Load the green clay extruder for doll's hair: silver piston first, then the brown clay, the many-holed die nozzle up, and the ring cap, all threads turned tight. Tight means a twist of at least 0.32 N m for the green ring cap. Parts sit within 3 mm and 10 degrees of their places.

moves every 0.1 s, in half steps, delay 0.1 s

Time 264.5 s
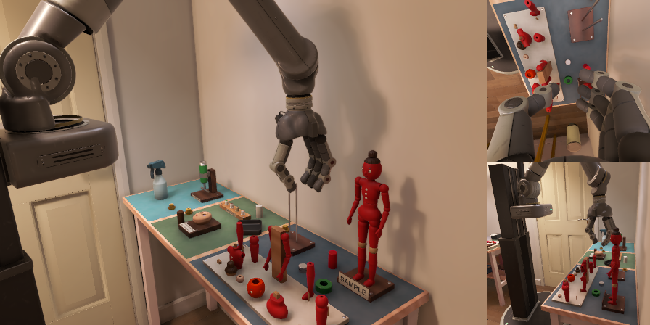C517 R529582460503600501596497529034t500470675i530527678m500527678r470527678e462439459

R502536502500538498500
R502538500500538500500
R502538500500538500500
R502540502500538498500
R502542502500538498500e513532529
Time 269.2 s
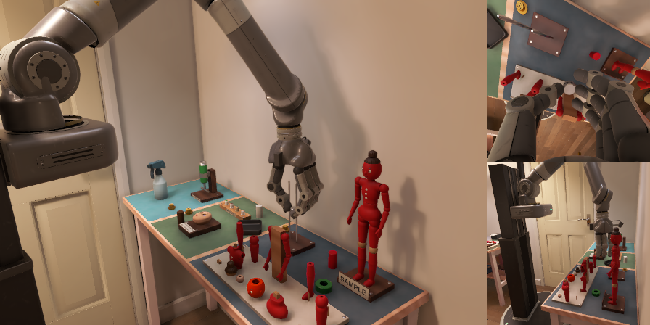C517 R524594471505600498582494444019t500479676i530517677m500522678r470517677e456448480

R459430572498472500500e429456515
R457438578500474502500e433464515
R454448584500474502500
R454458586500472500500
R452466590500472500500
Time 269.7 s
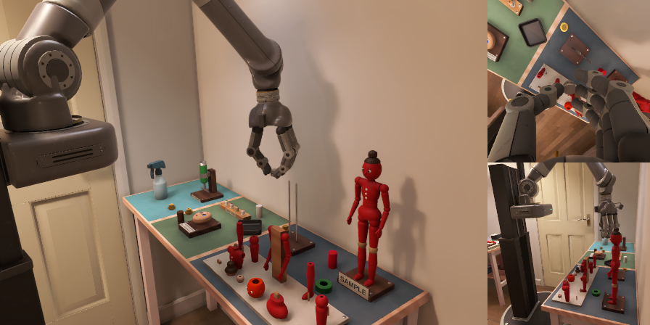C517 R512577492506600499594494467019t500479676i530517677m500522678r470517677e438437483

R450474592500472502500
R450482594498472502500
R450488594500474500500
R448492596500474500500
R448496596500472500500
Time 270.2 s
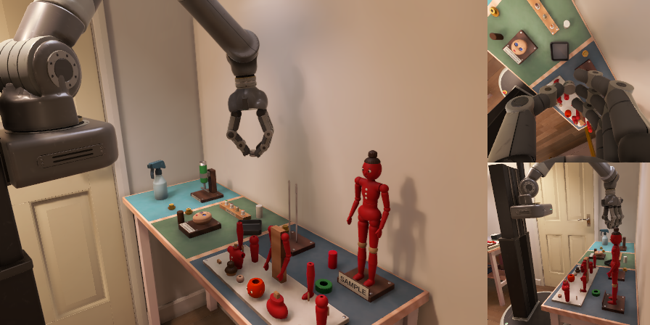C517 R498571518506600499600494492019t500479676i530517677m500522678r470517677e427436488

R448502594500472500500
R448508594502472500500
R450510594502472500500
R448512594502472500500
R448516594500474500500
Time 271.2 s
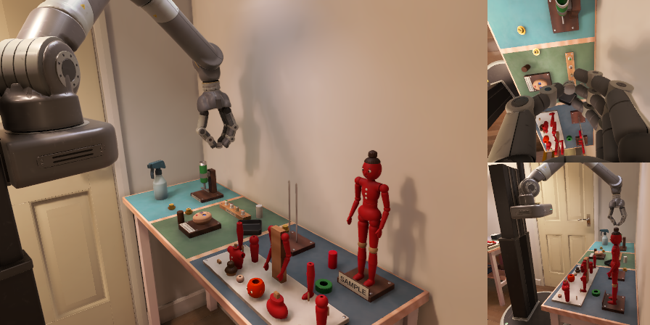C517 R470578570506600502590494544019t500479676i530517677m500522678r470517677e417453506

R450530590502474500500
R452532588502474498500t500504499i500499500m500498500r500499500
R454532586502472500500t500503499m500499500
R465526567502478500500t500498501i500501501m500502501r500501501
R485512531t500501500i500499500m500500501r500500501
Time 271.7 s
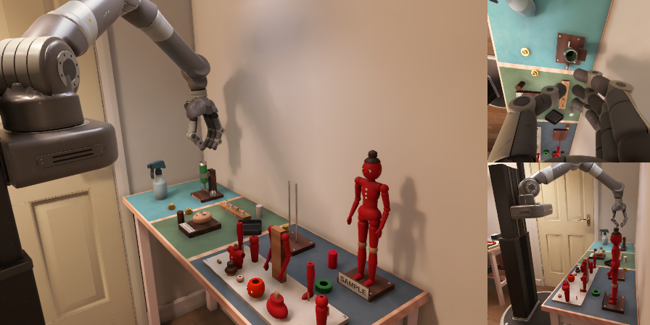C517 R457587594505600504575494566009t500484674i530516677m500516677r470516677e415469516

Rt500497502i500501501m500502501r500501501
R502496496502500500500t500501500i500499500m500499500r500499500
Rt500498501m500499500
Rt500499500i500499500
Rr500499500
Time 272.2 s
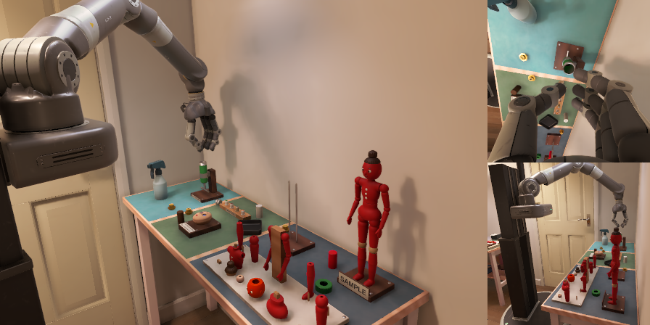C517 R456588596505600505574493567010t500483675i530516678m500516678r470517678e415469516

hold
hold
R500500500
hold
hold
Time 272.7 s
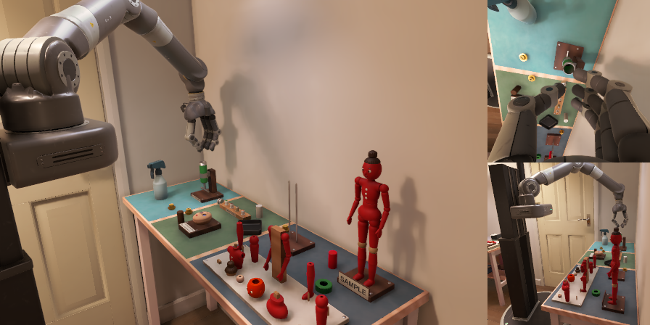C517 R456588596505600505574493567011t500482676i530516678m500516678r470516678e415469516

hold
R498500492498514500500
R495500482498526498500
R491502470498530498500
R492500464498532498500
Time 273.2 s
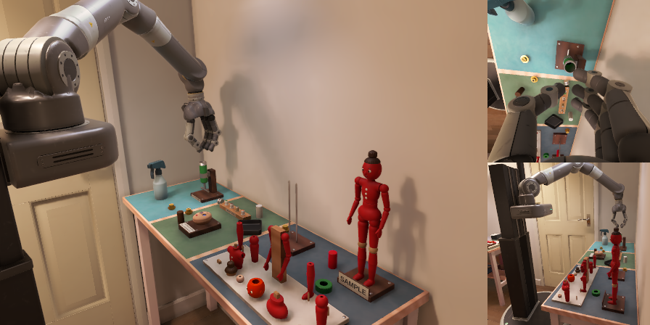C517 R455588594506600503582493557011t500482676i530516678m500516678r470516678e412467516

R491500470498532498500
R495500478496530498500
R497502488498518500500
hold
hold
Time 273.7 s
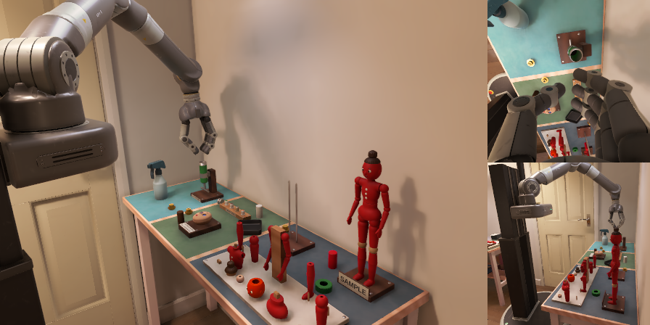C517 R454588587508600500593493536011t500482676i530516678m500516678r470516678e408465515

hold
Ri500501500r500501500
Rt500490504i500515504m500511504r500515504
Rt500468508i500545507m500531506r500548506
Rt500442505i500579497m500549506r500576497
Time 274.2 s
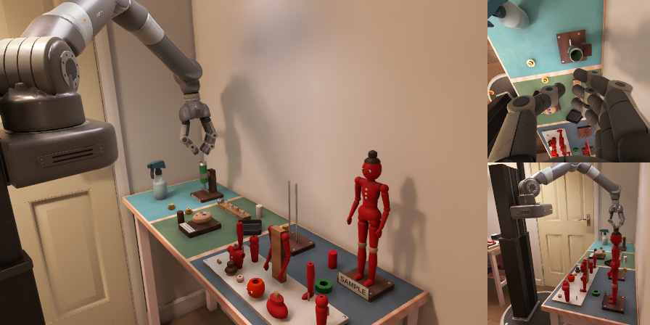C517 R454588587508600500593493537020t500478677i530523680m500521680r470524681e408465515

Rt500441500i500584481m500563497r500584481
Rt500455495i500558479r500556480
Rt500474493i500529484m500527493
Rt500486495i500516489m500510496r500516489
Rt500490496i500511491r500512491
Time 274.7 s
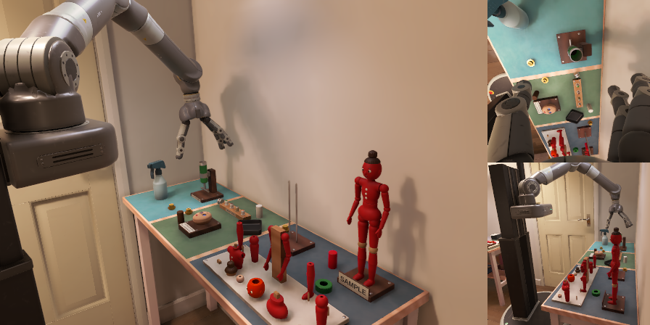C517 R454588587508600500593493537151t500414679i530615665m500588679r470613666e408465515

R500500500500502500500t500499497i500508493m500497499r500509492
R500500496498508500500t500510499m500488500
R502500492498516500500t500511499m500488500
R504500490498526500500t500510499m500489500
R507500488496534500500t500508499m500489499
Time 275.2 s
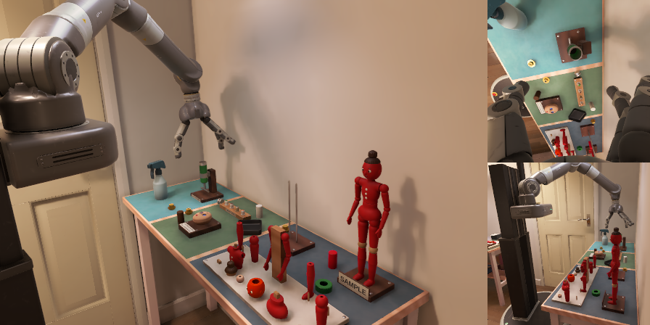C517 R454588586508600498596493528136t500418677i530621660m500578678r470619662e407466515

R508502490496538500500t500507500m500489500
R508502490496538500500t500506500m500489500
R506502490498538500500t500507500m500488500
R506502490498536500500t500507500m500488500
R507504488496536500500t500508500m500488500
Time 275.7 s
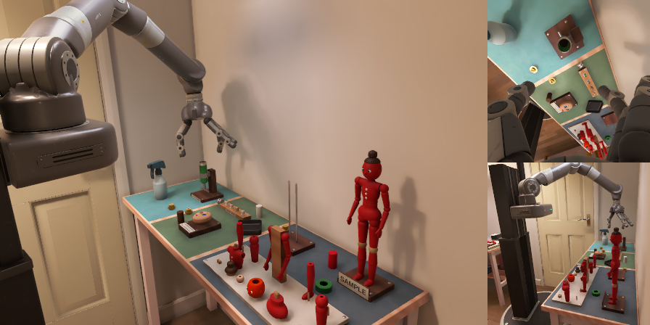C517 R456589583506600493600493493110t500428676i530621660m500561678r470619662e406470517

R508504490496538500500t500508499m500488500
R508504490496536502500t500509499m500488500
R511506488498536502500t500509500m500488500
R511506488498538502500t500510500m500488500
R509506488498538502500t500510500m500488500
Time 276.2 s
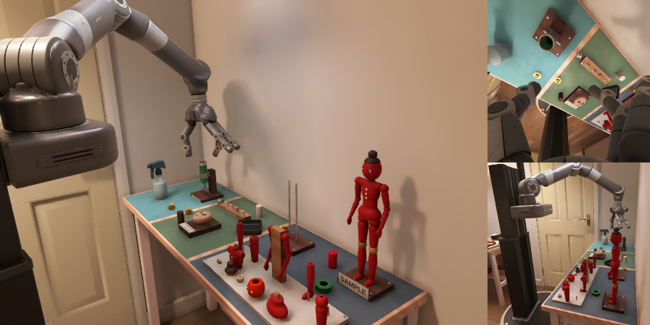C517 R458590580502599488591494458081t500439676i530621660m500544678r470619662e407473519

R508508490498536502500t500510500m500488500
R508510490496536502500t500510500m500489500
R510512490496536502500t500512500m500495500
R510512490498536504500t500512500m500496500
R510512490500536504500t500512500
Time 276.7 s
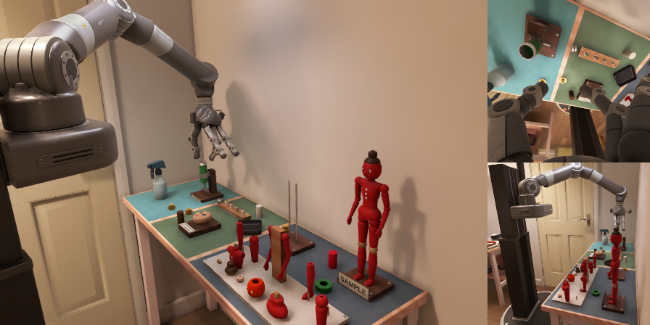C517 R460593578495599486571493429052t500454676i530621660m500529678r470619662e409478520

R510514492500538502500t500512500
R510516494498538502500t500504500m500499500
R510516496498536504500t500502499i500502498m500494498r500504496
R510518496500536504500t500504500i500503497m500500499r500506495
R510518496500536502500t500505500m500501500
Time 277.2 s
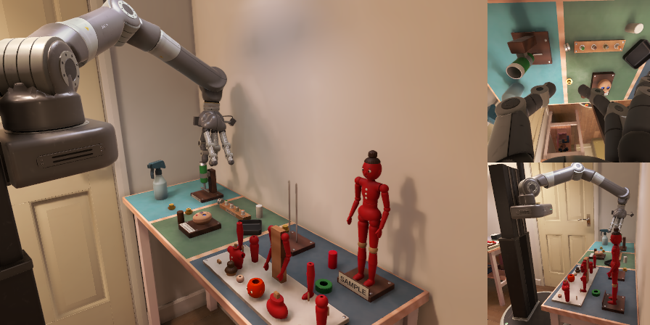C517 R463597576487598488541494409038t500464676i530621660m500525677r470619662e413482521

R508518496500536504500i500504496e506520504
R510520498500538504500t500501500m500499501e508520504
R510520500500538504500t500503499i500502498m500494499r500499501
R510520500500536502500t500502500i500504496m500498500r500500499
R510520500502536502500i500505496m500502500
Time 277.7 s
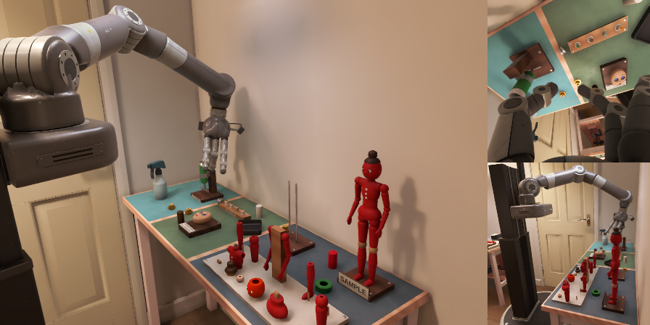C517 R465602576480598493507494400032t500469676i530620662m500524677r470624658e416487522

R508522500502538504500
R510522502502538504500r500505496
R510522502502536502500i500504496r500505496
R508524502502536502500
R508524502502538504500
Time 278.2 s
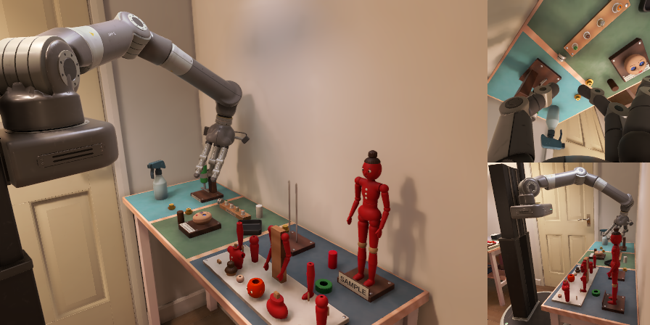C517 R468608577477597502472495404033t500470676i530622659m500527678r470623658e418491522

R510526502502538502500i500504496
R508526502502536502500i500503497
R506526502502528502500
R508526502502520500500
R508528504502510500500
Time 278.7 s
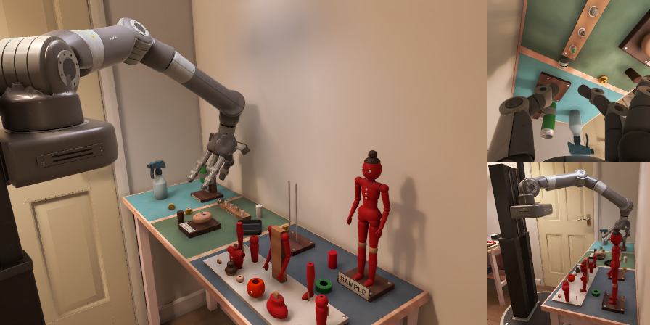C517 R470616578476597510443495418033t500470676i530621660m500527678r470625657e419495523

R506528504i500503497
R504530504500500500500
R504530504
R502526502i500503497
R502520500
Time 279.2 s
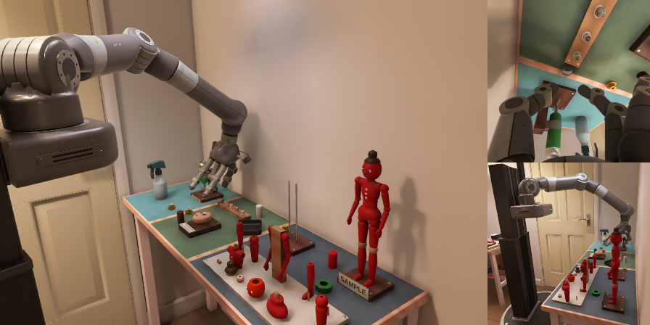C517 R471624579476596511441495420033t500470676i530620661m500527678r470625657e422502523

R500510500i500503497
Ri500503497
Ri500506494
hold
R500502500
R500512500500502500500
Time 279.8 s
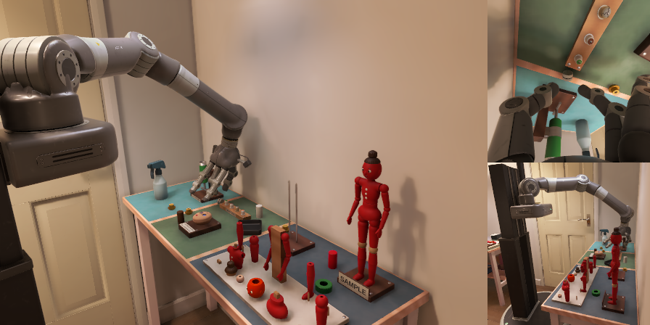C517 R471626579476597512441495420033t500470676i530618662m500527678r470625657e422503523

R498526500500504500500
R498540500500506500500e500534502
R498546500
R500538498500502500500
R504524498
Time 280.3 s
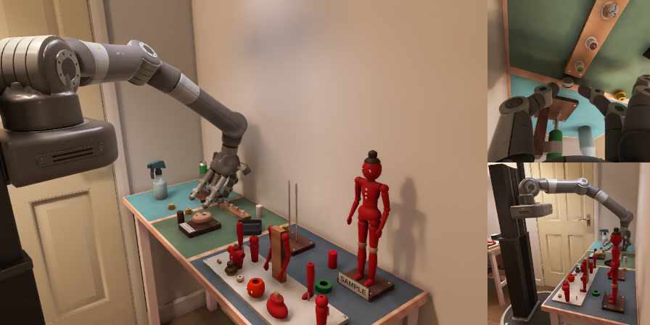C517 R471635579477597512438495422033t500470676i530619662m500527678r470625657e423511523

R504512498
hold
hold
R500504496502502498500t500507500m500492500
R498502496504504496500t500510500m500489500
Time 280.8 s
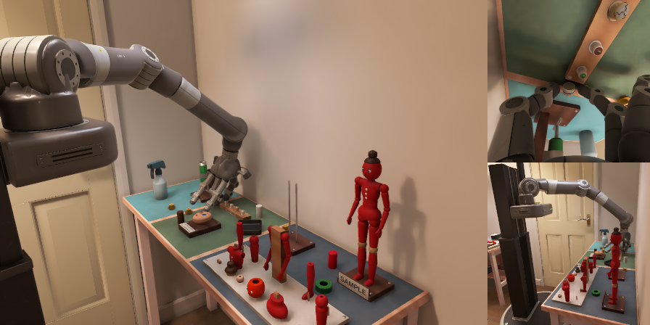C517 R471636579477597513438496422032t500472675i530619662m500527678r470625657e423510523

R498500496t500511500m500489500
R500500498500500500500t500501500m500498499
Rt500502499i500504497m500493497r500498502
R500498498t500504498i500499501m500489495r500493506
R498488500t500506498i500495504m500488496r500492506
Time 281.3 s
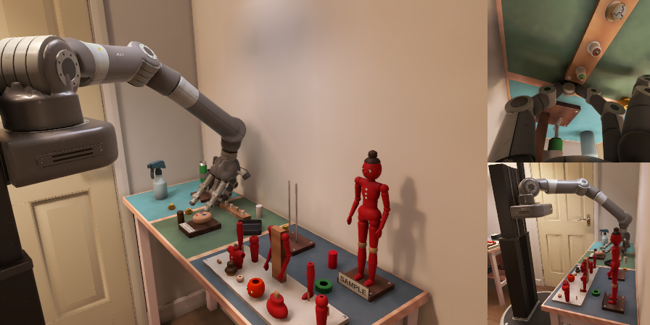C517 R471636579479597515437498422019t500478676i530620661m500520678r470624658e422509523

R498476502i500491507m500491497r500492507
R500464500t500504498i500492506m500494498r500492506
R500460500r500492506
R500472502i500497502r500492505
Rt500504499i500498501r500494504
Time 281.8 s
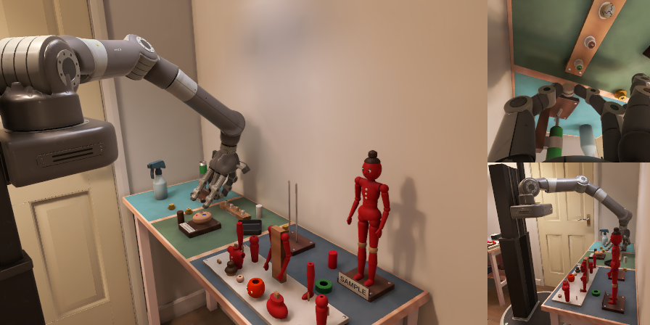C517 R471629579479597515437499422018t500477675i530611668m500519678r470611668e420503524

Ri500498501r500495503
Ri500497502r500495503
Ri500496502
R500496498
R500492500500498498500r500498501
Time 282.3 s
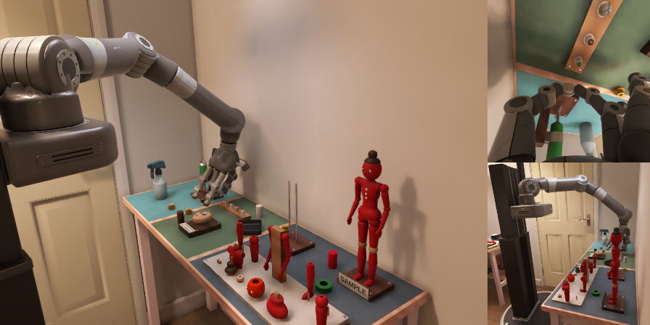C517 R471628579479597515437498422019t500477675i530606671m500519678r470604672e420503524

R498486502494490490500i500496502r500498501
R496482504487480481500
R494478506485474477500t500505498i500495502m500493498r500498501
R494476504487474475500r500498501
R494470504489474476500t500505499i500497502m500494499r500497501
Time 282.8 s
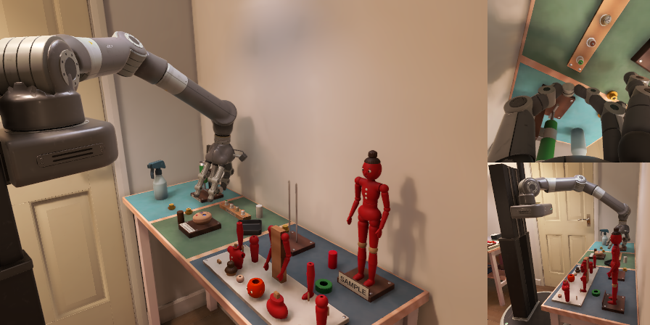C517 R471623579493600503452500412018t500478675i530600674m500519678r470601673e410501525

R492466504489474474500t500504499i500499501m500494498
R492464506489476474500
R492462508491476474500t500505499i500498501m500491497r500499501
R490464508493474474500t500506498i500497501m500490496r500498501
R488464507495474472500t500505498m500492497r500497501
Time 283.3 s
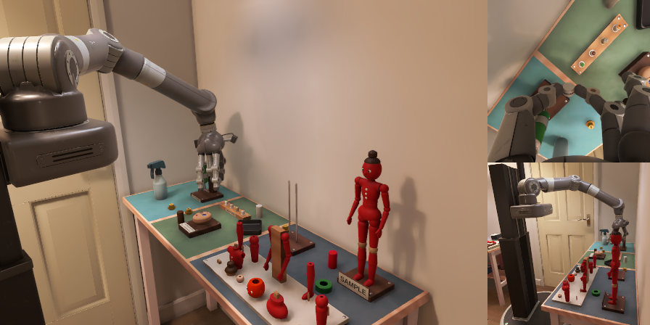C517 R469614581518598496475501403018t500478675i530598675m500519678r470599675e393498525

R488464507495474472500t500504499i500498501m500493498r500497501e420502489
R488466507495474472500t500505498m500492497e427502487
R486468509497476472500i500501500m500493498r500501500e427502483
R483468511499476472500i500499500m500491497e427504481
R483470511501474472500t500506498m500489496r500499500e427504477
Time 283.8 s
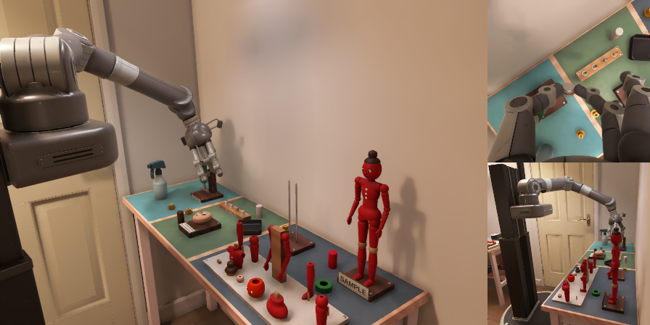C517 R466604584543590501499502400018t500478675i530597676m500520678r470597675e372498521

R483470511503474472500m500491497r500498501e429506475
R483472513503474472500m500489496e433508473
R479474515505474474500i500499501m500491497e437514473
R479476517507474474500m500489496e435520469
R479478517507474472500m500491497r500499500e441520469
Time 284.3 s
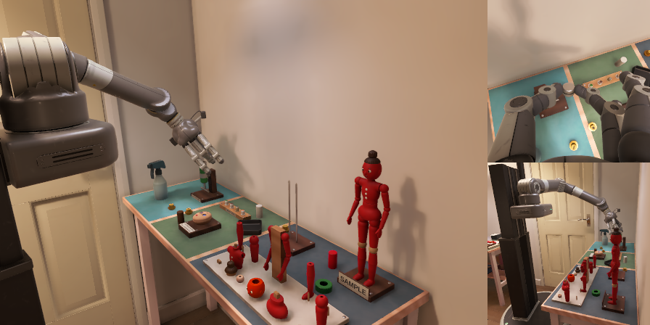C517 R461596588562576519525503403018t500478675i530595676m500519678r470595676e354500513

R477484519509474472500m500489496
R477488521511474474500t500507498m500487496
R477494521511474474500t500506498m500489496
R477500519511474474500t500507498m500488496
R479504517513474477500t500509497m500486495
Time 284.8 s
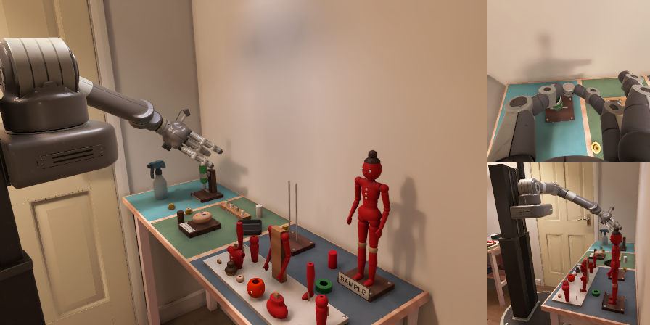C517 R455593594571557542549502413018t500478675i530594677m500519678r470594676e342507506

R483508515515472477500t500510497m500485494
R490510510517472477500
R492510508519474479500
R494510506519474479500e492554490
R496510502517474481500e496564490
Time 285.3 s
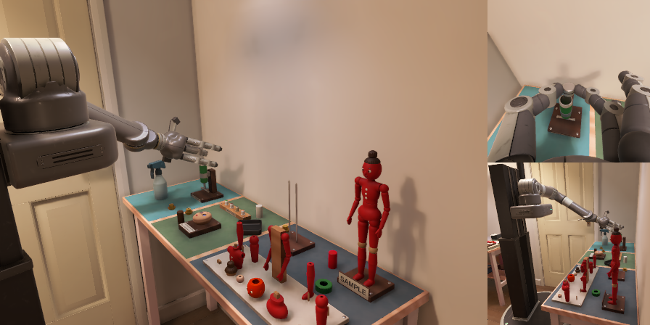C517 R452595598567534566570502429017t500479675i530594677m500519678r470594676e339517503

R498506500511482488500e502540496
Rt500507497m500487495
Rt500506498m500489496
Rt500503499m500494498
Ri500503499r500503499
Ri500504498r500504498
R502498500502500500500i500504498r500504498
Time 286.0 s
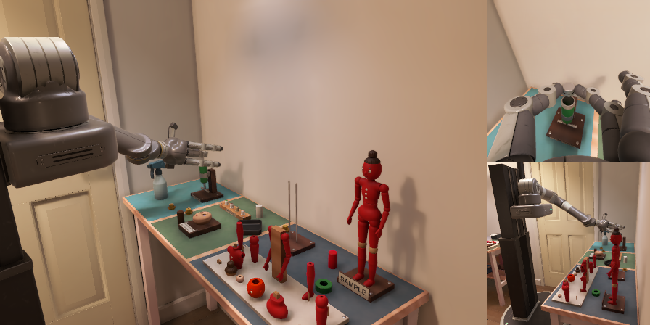C517 R451595598563527573576501435018t500478676i530596676m500519678r470595676e339521502

hold
hold
hold
R500514498i500502499r500502500
R500528498
R500532498
